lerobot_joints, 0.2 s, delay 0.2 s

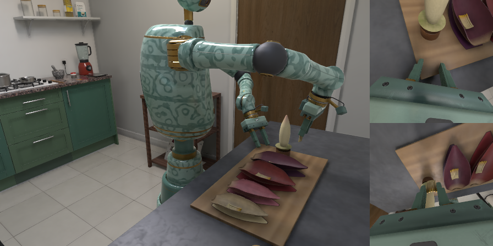R joints 95 37 -109 81 -98 90 46, 486 -213 144, -21 15 -96, -57 -82 0, 26. L joints 62 20 -105 107 35 -55 68, 365 -71 27, 34 -55 -76, -85 -53 0, 40. Torso joints 416. Base. Camera 177 -1156 512, -14 93 -34, 99 13 -4
{"right_j1.pos": 94.8, "right_j2.pos": 37.4, "right_j3.pos": -108.9, "right_j4.pos": 80.8, "right_j5.pos": -97.5, "right_j6.pos": 90.5, "right_j7.pos": 46.4, "right_grip.pos": 24, "left_j1.pos": 61.6, "left_j2.pos": 19.9, "left_j3.pos": -104.7, "left_j4.pos": 106.7, "left_j5.pos": 34.7, "left_j6.pos": -55.1, "left_j7.pos": 68.0, "left_grip.pos": 36, "t1.pos": 415.7, "forward.pos": 0.0, "left.pos": 0.0, "turn_left.pos": 0.0}

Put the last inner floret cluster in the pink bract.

{"right_j1.pos": 97.3, "right_j2.pos": 51.3, "right_j3.pos": -111.0, "right_j4.pos": 90.7, "right_j5.pos": -96.9, "right_j6.pos": 93.7, "right_j7.pos": 39.0, "right_grip.pos": 22, "left_j1.pos": 61.5, "left_j2.pos": 19.7, "left_j3.pos": -104.9, "left_j4.pos": 106.0, "left_j5.pos": 35.2, "left_j6.pos": -54.6, "left_j7.pos": 67.7, "left_grip.pos": 36, "t1.pos": 415.5, "forward.pos": 0.0, "left.pos": 0.1, "turn_left.pos": 0.0}
